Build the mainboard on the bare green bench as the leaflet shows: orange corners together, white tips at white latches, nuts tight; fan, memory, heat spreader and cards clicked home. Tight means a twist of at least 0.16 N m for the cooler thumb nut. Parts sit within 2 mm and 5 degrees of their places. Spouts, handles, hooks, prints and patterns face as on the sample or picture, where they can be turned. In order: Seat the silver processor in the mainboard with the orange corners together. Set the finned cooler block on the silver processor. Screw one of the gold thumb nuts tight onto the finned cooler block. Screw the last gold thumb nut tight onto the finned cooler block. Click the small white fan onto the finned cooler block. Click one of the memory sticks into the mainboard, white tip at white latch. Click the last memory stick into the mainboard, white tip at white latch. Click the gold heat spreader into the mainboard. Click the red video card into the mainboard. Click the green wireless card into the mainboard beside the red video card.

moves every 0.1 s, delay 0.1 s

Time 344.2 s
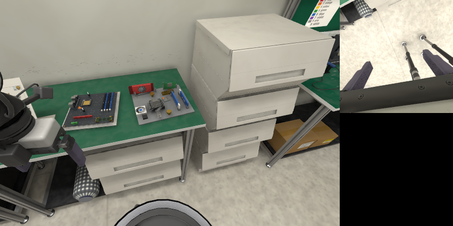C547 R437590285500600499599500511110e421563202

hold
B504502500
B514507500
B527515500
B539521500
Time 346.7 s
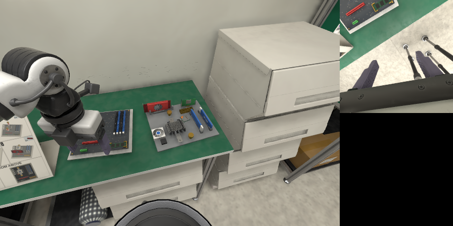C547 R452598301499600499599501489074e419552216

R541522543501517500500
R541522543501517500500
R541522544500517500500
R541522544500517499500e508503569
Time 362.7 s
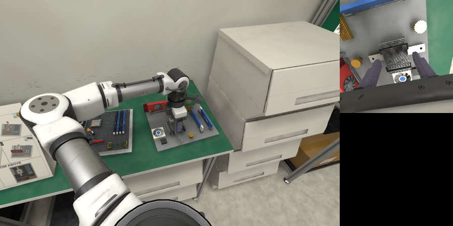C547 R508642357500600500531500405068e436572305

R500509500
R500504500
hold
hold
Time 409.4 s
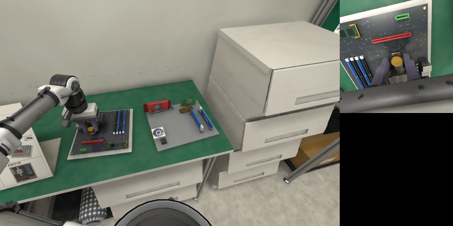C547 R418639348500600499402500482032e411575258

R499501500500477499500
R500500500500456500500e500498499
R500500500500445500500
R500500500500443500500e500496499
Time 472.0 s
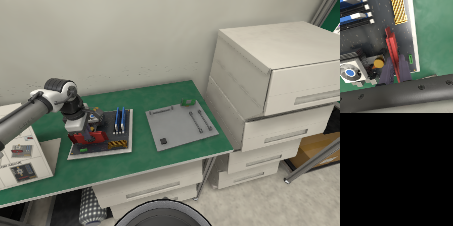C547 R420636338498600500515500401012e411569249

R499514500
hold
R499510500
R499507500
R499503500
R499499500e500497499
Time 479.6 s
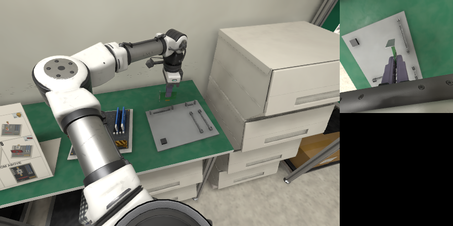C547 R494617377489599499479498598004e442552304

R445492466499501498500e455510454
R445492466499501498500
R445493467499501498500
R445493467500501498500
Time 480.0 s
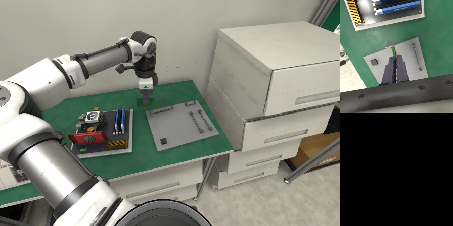C547 R474614364491600500481499598004e428555289

R445494467500501498500e476502448
R445496467500502498500e480502448
R445499467499502498500e484504450
R445503466499501498500e486509451
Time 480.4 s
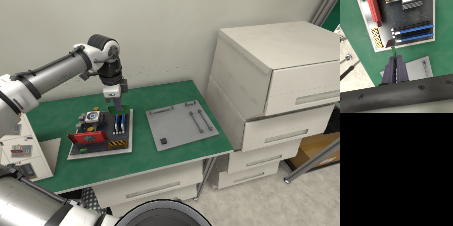C547 R447611348495600500483499599004e416556262

R446508467500501498500e489512453
R447514468500501498500e492513457
R451524471
R458533475500501499500
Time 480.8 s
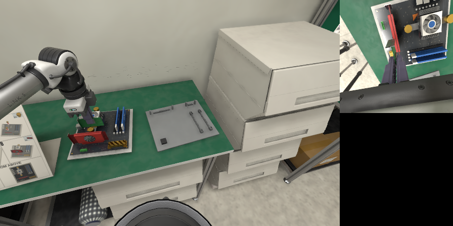C547 R427614336498600500485500599004e412560247

R471539482
R484538490
R494529496500500500500e499511496
R498519499e499507499
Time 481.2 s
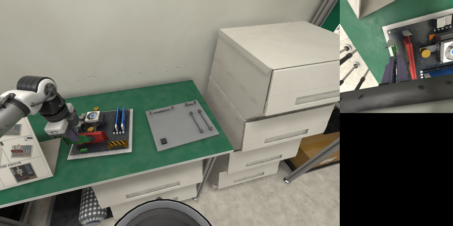C547 R414629328500600500486500599004e411570238

R500508500e499504500
Re500500502
hold
hold
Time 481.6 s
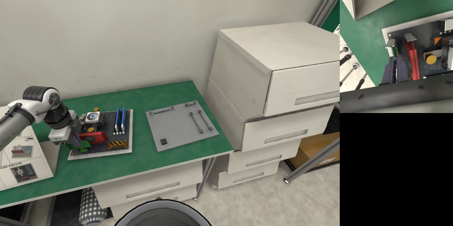C547 R414635328500600500486500599004e410572238

R500499500
hold
R500501500
R500503500
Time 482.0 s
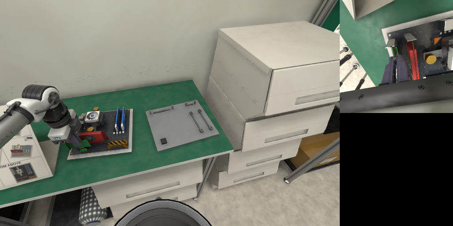C547 R414634328500600500486500599004e410572238

R501504500
R501504500
R500505500
R500507500
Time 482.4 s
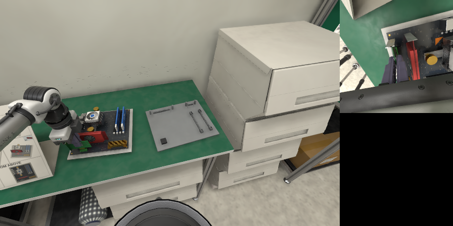C547 R414636328500600500486500599004e410572238

R500507500
R500508500
R500510500
R500512500
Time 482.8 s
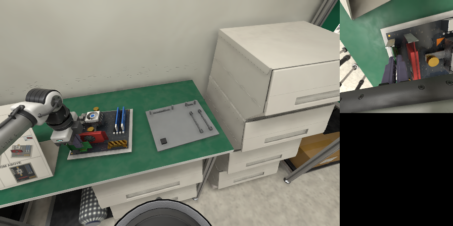C547 R414637328499600500486500599004e410574238

R500512500
hold
hold
R500504500
R500499500
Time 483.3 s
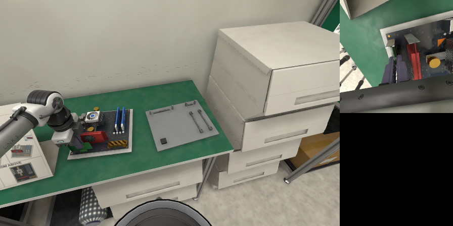C547 R414639328500600500486500599004e410575238

hold
R500498500
hold
hold
R500500500
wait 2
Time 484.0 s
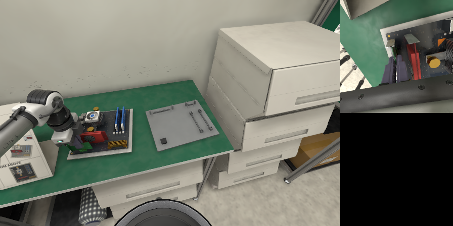C547 R414638328500600500486500599004e410575238

hold
R500500500500500500510
hold
hold
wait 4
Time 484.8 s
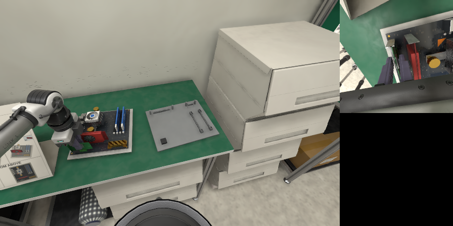C547 R414638328500600500486500599014e410574238

hold
R500491500
R500479500
R500465499
R501456498e503478497
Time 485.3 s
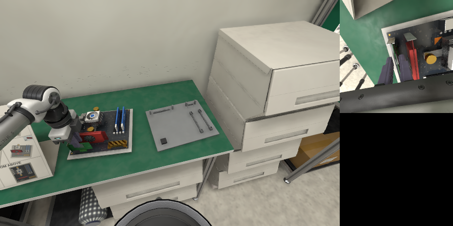C547 R414633328500600500486500599014e410573238

R507453489e505474489
R513456480500500500540e506476481
R515466475500500500540e506483476
R514476476500500500540e506488478
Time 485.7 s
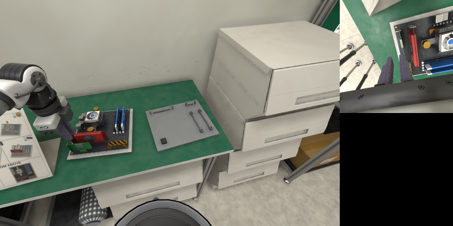C547 R418614322499600500486500599014e412563233

R511486481500500499540e505493483
R508492488500500499530
R504496495
hold
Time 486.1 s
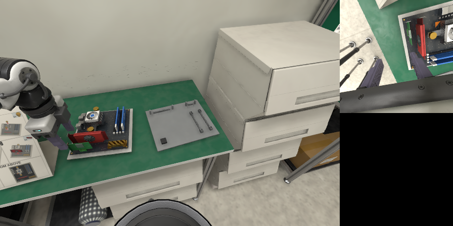C547 R422608315500600501486499599060e414559225

hold
hold
hold
hold
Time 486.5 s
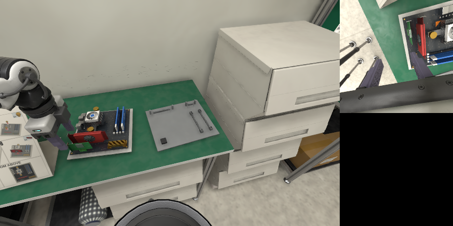C547 R422608315500600500486500599060e414559225

hold
hold
hold
hold
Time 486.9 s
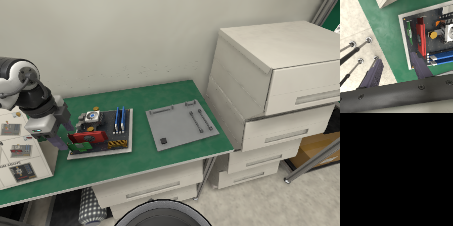C547 R422608315500600500486500599060e414559225

done
